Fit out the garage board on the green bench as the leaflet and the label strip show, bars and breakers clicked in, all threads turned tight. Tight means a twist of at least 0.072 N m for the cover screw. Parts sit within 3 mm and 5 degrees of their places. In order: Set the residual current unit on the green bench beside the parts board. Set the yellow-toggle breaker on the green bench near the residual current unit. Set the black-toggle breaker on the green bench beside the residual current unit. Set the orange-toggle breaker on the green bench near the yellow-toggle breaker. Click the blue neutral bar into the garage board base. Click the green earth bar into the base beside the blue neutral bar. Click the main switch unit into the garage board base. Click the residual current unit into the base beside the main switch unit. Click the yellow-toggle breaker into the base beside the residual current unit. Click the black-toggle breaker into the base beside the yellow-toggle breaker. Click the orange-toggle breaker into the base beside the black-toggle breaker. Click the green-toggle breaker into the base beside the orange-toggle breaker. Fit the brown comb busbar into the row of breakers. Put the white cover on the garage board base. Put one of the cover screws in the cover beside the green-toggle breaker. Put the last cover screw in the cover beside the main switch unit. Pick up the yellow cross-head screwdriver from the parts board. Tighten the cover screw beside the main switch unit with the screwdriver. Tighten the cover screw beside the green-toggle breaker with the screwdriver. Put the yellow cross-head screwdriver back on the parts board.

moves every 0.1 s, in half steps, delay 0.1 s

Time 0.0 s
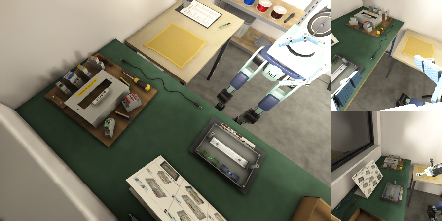C565 R614609349428565525503468595138e681514403

hold
B503500500
B510498502
B519496504
B529495506
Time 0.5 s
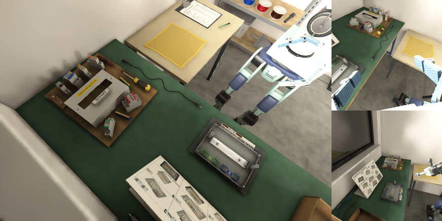C565 R612608348427564524503468595138e680514402

B539493507
B547492508
B553490509
B559490511
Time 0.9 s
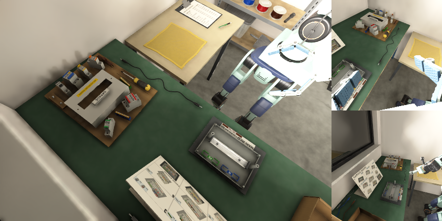C565 R599609336427565523501468595138e667514393

B563489512
B566489512
B567488512
B566488512
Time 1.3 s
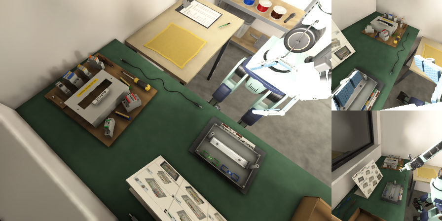C565 R575609315426565520497468595138e639514373

B565489512
B563490512
B558490511
B553490510
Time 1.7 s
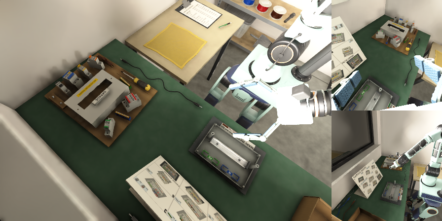C565 R556609295426565517494468594138e617514355

B545492508
B537494507
B529495505
B520496504
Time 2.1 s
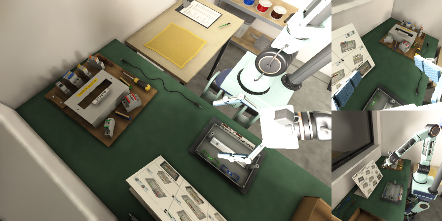C565 R544609283425565516492468594138e604514344

B510498502
hold
hold
hold
